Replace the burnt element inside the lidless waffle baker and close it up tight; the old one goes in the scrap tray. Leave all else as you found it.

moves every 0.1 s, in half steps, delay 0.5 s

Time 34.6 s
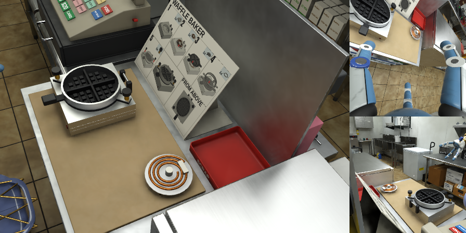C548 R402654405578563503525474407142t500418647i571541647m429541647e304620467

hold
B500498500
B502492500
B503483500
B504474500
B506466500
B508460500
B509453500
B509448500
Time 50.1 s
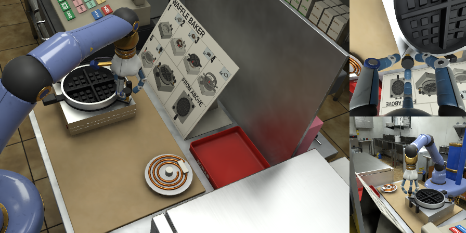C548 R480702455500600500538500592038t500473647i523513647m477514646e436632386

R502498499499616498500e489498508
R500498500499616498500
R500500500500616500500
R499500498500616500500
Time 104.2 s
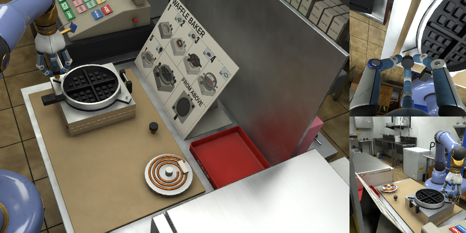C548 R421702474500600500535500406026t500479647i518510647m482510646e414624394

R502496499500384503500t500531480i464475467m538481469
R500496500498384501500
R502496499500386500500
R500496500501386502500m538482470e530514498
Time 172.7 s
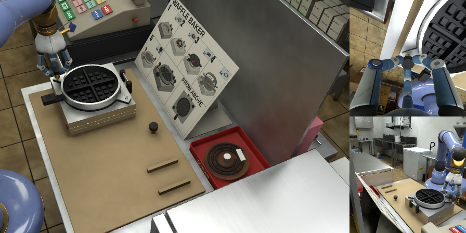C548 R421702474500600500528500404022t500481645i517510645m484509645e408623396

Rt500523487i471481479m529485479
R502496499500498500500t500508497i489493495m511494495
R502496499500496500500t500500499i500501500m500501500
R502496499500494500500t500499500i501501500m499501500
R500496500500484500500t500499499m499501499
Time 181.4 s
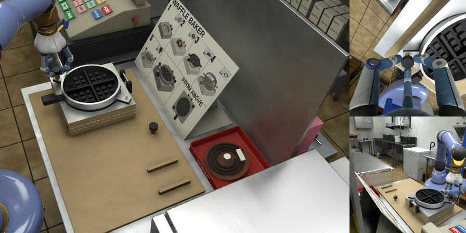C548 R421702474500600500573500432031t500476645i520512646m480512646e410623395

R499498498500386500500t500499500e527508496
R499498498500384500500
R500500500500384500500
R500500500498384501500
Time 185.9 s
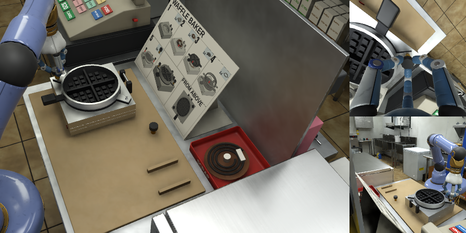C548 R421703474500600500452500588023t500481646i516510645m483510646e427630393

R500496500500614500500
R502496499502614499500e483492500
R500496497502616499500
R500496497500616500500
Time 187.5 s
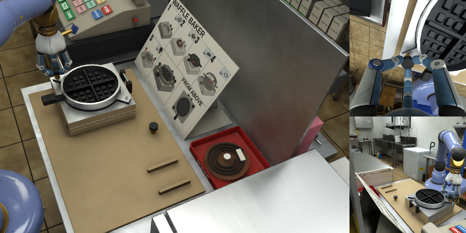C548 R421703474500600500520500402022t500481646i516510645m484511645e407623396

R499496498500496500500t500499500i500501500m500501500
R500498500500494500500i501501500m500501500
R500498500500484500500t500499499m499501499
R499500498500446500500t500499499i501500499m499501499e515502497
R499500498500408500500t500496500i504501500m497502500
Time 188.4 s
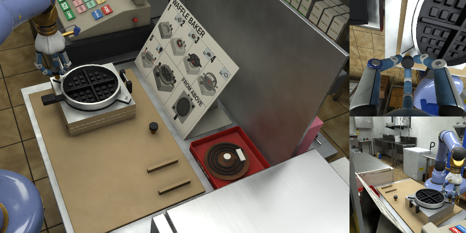C548 R421702474500600500516500401028t500478646i518512646m481511646e407623396

R500498500501384502500
R500500500501386502500m499500500e527506496
R500500500500386500500
R500500500500386500500
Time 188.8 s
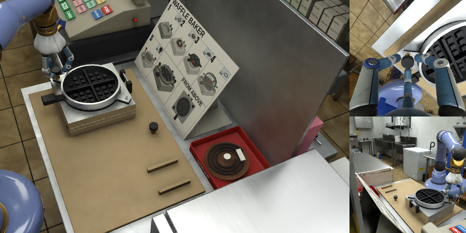C548 R421702474501600500580500440036t500473646i523513646m478513646e411624395

R499500498498384501500
R502500499498386501500
R501500502500386500500e529512499
R500500500500386500500
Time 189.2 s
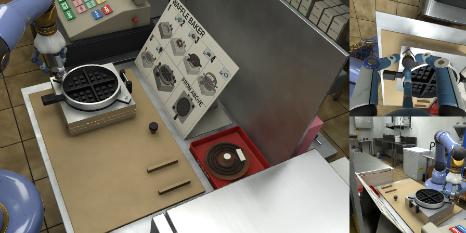C548 R421702474500600500598500522038t500473646i523513646m477514646e415625394

R502500499500386500500
R500500500498386501500
R500498500500386500500
R500500500500386500500e533520501
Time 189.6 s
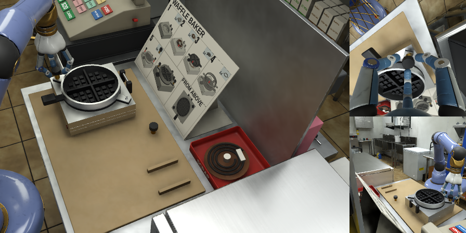C548 R421702474500600500547500588038t500473646i524513646m476513646e420626394

R499500498500386500500
R500500500500386500500
R500500500500386500500
R500500500500386500500e531526505
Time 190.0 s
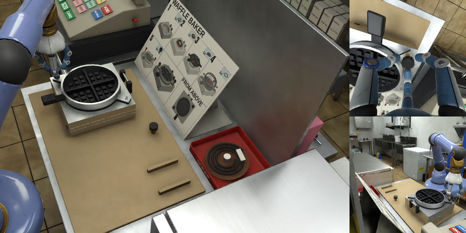C548 R421702474500600500463500593038t500473646i524513646m476513646e426629393

R500500500500386500500
R500500500500386500500
R500500500500386500500
R502500499500394500500e526530506
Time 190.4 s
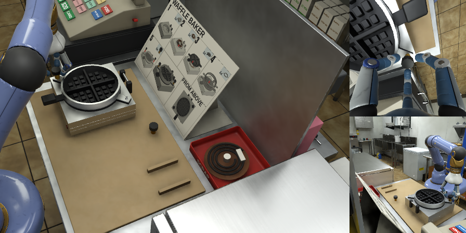C548 R421702474500600500406500533038t500473646i524513646m476513646e432633393

R500500500500434500500
R500500500500476500500
hold
hold
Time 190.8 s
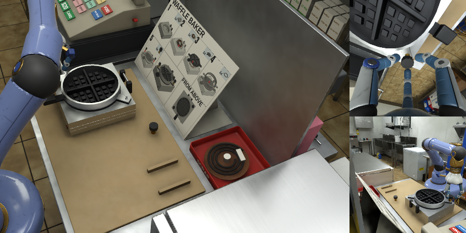C548 R421702474500600500414500450038t500473646i524513646m476513646e439639394

Rt500502500i498499500m502499500
R497500500500502500500t500507500i496498500m504498500
Rt500509500
R500500500500502500500t500504500i496498500m504498500
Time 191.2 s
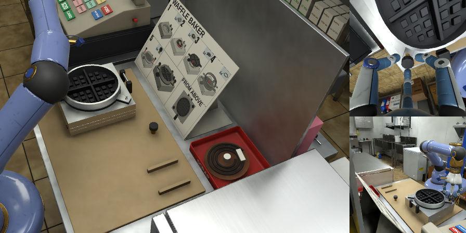C548 R421703474500600500449500414038t500473646i524513646m476513646e442643395

Rt500499500i496498500m504498500
R499500498500504500500i496498500m504498500
R499500498500508500500t500507498i493496497m507496497
R500500500500518500500t500522490i476487485m524486485
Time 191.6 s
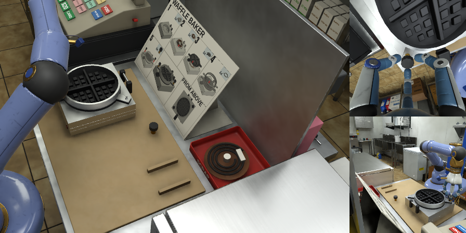C548 R421703474500600500449500414033t500477646i521512646m479512646e442643395

R500500500500552500500t500532481i464480471m535480471
R499498498500590500500t500532480i463480469m536479469
R499498498500606500500t500527484i467483475m531480475e478476496
R499496498500610500500t500529482i464481471m534479471
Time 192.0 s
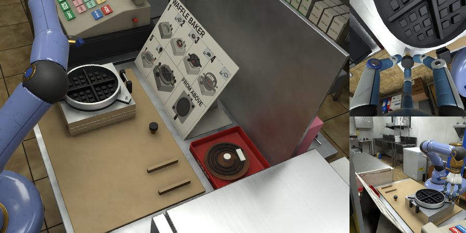C548 R421703474500600500447500415028t500477647i519510647m482510647e442642395

R499496498500610500500t500532479i461480466m537477466
R499496498500610500500t500534477i460479463m539476463
R499496498500610500500
R499496498500610500500e476482500
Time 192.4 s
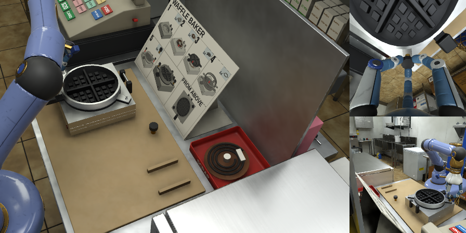C548 R421703474500600500414500450023t500481646i517509645m484511645e439639394

R499496498500608500500i460479464
R499496498500608500500
R499496498500610500500
R500496500500610500500
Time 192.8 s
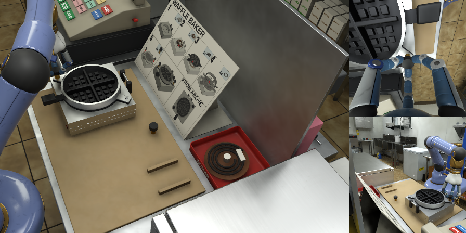C548 R421703474500600500404500529022t500481645i517509645m484511645e433634394

R500496500500608500500
R499496498500608500500e478490501
R499496498500608500500i459480463
R500496500500610500500
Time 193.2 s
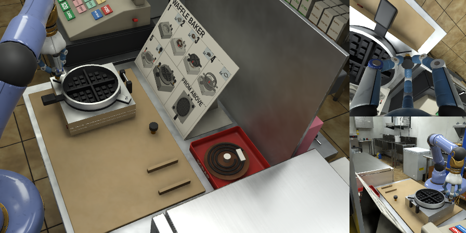C548 R421703474500600500456500590022t500481645i517509645m484511645e427630393

R500496500500610500500
R500496500500610500500
R499496498499610498500
R500496497499610498500
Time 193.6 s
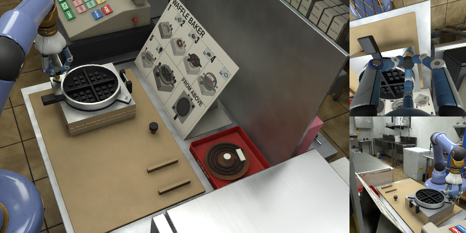C548 R421703474500600500535500593022t500481645i517509645m484511645e422627394

R502496499502608499500e486494500
R502496499502610499500
R500496497500610500500t500531479i460482466m536475466
R502496499500606500500t500526484i464486474m531477474
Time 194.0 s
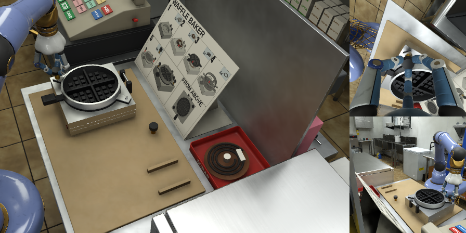C548 R421703474500600500593500537022t500481645i517509645m484511645e416625394

R502496499500590500500t500527483i462487473m531476473
R500496500499572498500t500531480i459485468m534474468
R502496499499542498500t500534477i456484462m536472463
hold
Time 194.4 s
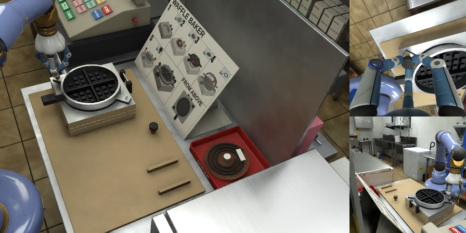C548 R421703474500600500590500457022t500481645i518508645m485512645e412624395

Rt500533477i455485462
Ri456486464m535471464
Rt500526484i463485473m530479475
R500498497500502500500t500509496i486496494m511491494
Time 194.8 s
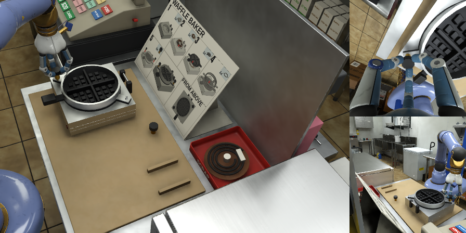C548 R421703474500600500550500413022t500482645i519507645m486513645e409624396

Rt500499500i500500501m500500501
Rt500499500i500501500m499500500
R500500500t500499500i500501500m498501500
Rt500499499i501502499m498501499
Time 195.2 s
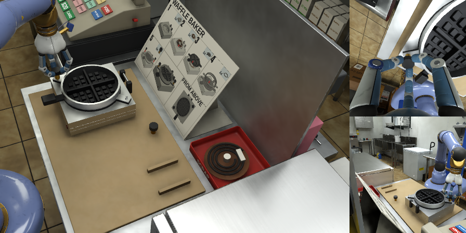C548 R421703474500600500548500412022t500482645i519507645m486513645e408623396

R502496499500498500500t500495500i504504500m494502500
R508476494503494498500t500487500i510509500m487504500
R517458490508484494500t500483501i513511501m484506501
R541460478521454481500t500488501i510508501m487504501
R566472465530422466500i505505500
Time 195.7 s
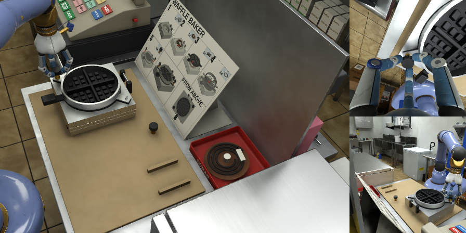C548 R421703474500600500547500412027t500478646i521507646m484514646e408623395

R579480456529408455500
R585488454522408448500
R588494455514408444500
R590496454506408442500
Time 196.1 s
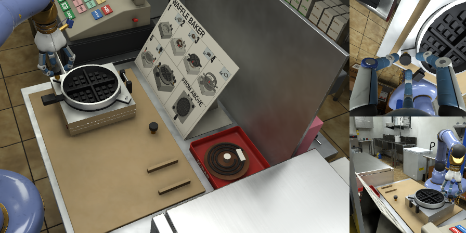C548 R423698473502600503552501415049t500467646i529515646m474517646e408621392

R592498454494412443500
R594502456484414443500
R596506456472414446500
R596510456464414452500
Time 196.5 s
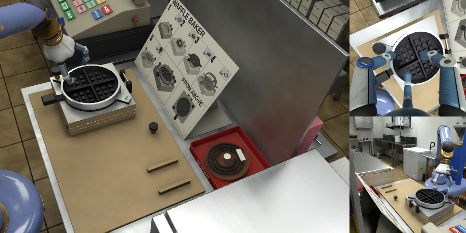C548 R440694466522593530592491462062t500461647i534519646m467519647e401613372

R598514458455412461500
R596518459449412470500
R591528462446410479500
R588542465443408489500
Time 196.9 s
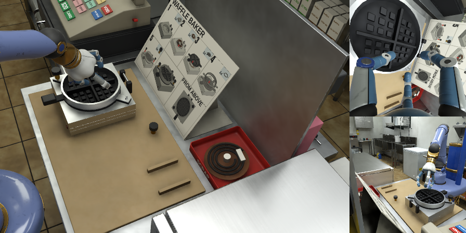C548 R460693456533582547584452526062t500461647i534520646m466519647e398611364

R581552469443408499500e623562535
R570556475446410507500
R557550479455422512500
R540538487466438514500
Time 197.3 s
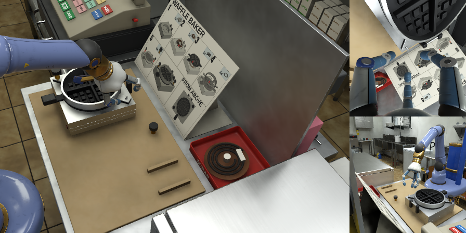C548 R481696447528587541532451581062t500461647i534520646m466519647e410613366

R520522493480466509500
hold
R498500501499498498500
R498498501
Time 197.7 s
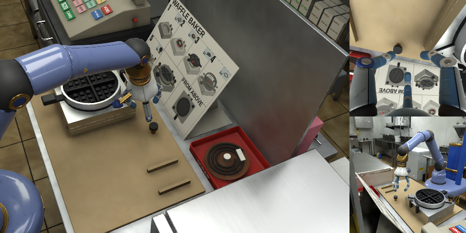C548 R498707439509598515466489594062t500461647i534520646m466519647e435626374

hold
hold
hold
hold
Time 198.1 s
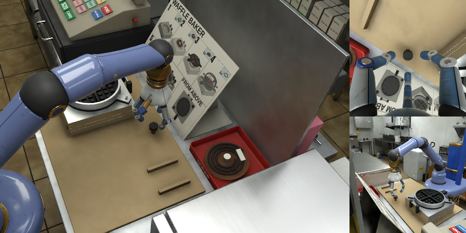C548 R503712436499600500441500581062t500461647i534520646m466519647e446637380

R500498503
hold
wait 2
R500516500t500505500i496498500m505497500
R500532500
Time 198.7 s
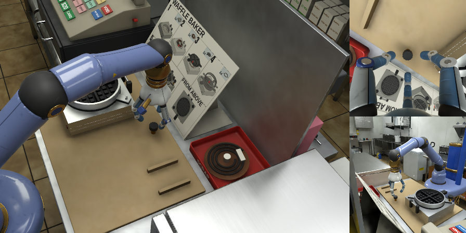C548 R503712436500600500441500581062t500461647i534520646m466519647e445637380

R500538500t500505500i496498500
R500534500t500504500i496498500m504498500
R500526500t500501500i499499500m502499500
R500516500t500509497i489493497m512493496
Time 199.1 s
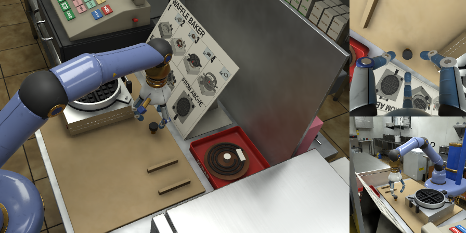C548 R503712437500600500441500581062t500461647i534520646m466519647e445637381

R499506498t500501500i499499500m501499500
Rt500506499i493496498m507496498
Rt500497502i503502502m495503502
Rt500498501
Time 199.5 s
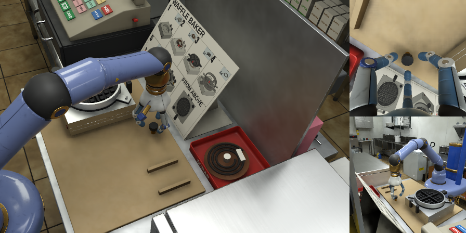C548 R503720437500600500441500581050t500468647i529517646m472516647e447638381

R500500500t500501501i500500501m500500501
Rt500508500i494496500m507496500
Rt500507500i494497500m505497500
Rt500506498i492495497m507496497
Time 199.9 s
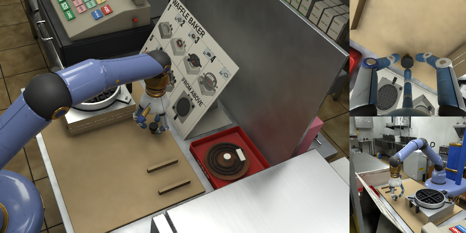C548 R503722437500600500441500581038t500472646i524514645m478513645e447639381

Rt500502500i499499500m501499500
Rt500504500i496498500m503498500
R500498500t500504499i496498499m504498499
R500488500t500511495i486492493m514492493
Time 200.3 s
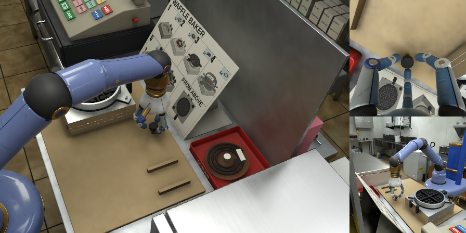C548 R503722437500600500441500581035t500475647i523513647m478512647e447639381

R500478500t500517491i479487487m522487487
R500462500t500517491i479487487m522487486
R500452500i479488488
R500450500
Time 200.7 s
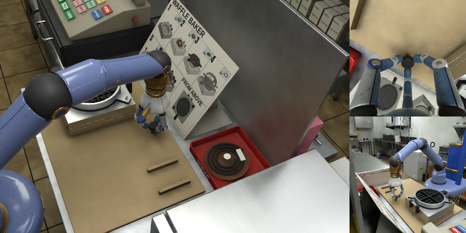C548 R503722437500600500441500581028t500479647i519511646m481511646e447639381

R500454500m521488487
R500472500
R500490500
hold
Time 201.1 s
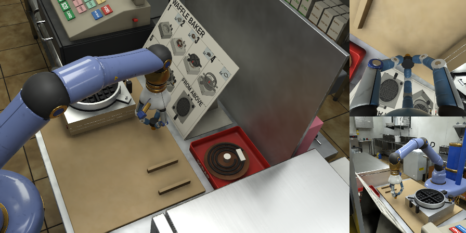C548 R503716437500600500441500581024t500481645i517510645m483510645e446637381

hold
hold
hold
hold
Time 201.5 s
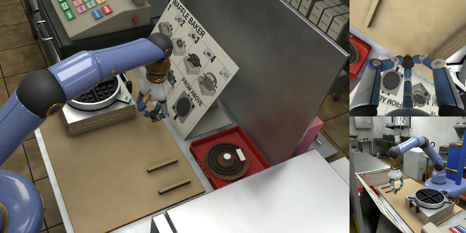C548 R503708437500600500441500581024t500481645i517510645m483510645e445636380

R500500497
hold
R500500500
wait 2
R485490510500458500500
R467478523500416500500
R451468538500402500500i479490488m521487487
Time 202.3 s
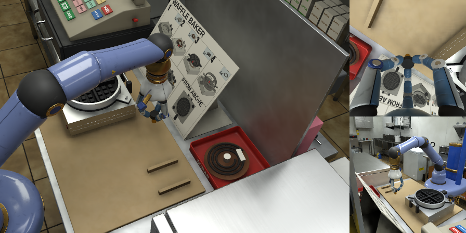C548 R503708437500600500441500581024t500481645i517510645m483510645e445636380

R439462546500402500500
R433458550501402502500
R433460550501402502500
R444470542500400500500
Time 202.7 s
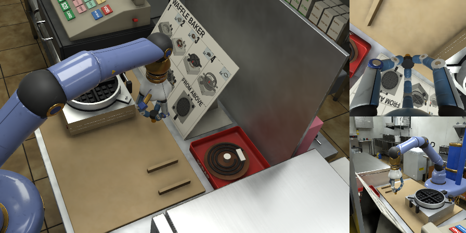C548 R502707438500600500431500573024t500481645i517510645m483510645e445636380

R457480533498408501500
R477490519500442503500
R492498506501480502500
hold
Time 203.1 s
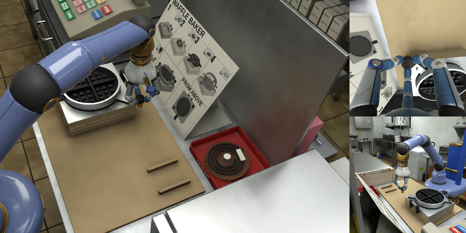C548 R489699447500600500400500507024t500481645i517510645m482510645e441633381

hold
R501508502
R503516500
R502518499
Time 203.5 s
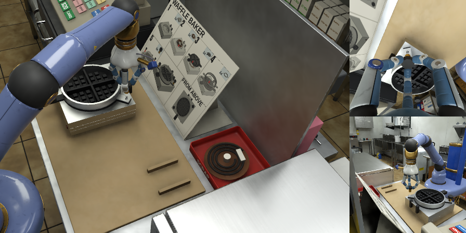C548 R480695454500600499415500448024t500481645i517510645m482510645e440633384

R500516500
R500512500
R500510500
R500508500
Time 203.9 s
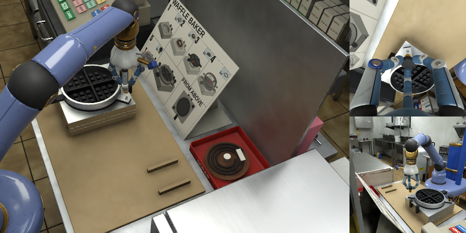C548 R480696454500600500415500447024t500481645i517510645m482510645e440633383

R500508500
R500508500t500515492m522488486
R499508498
R500506500
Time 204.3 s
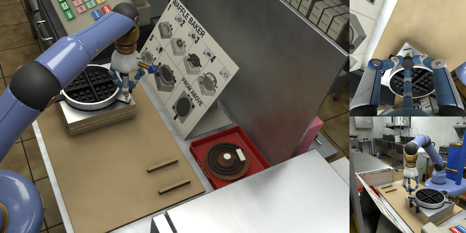C548 R480699454500600500415500447024t500481645i517510645m482510645e441634383

R500504500
hold
hold
R500504500500514500500i480490489m522488487
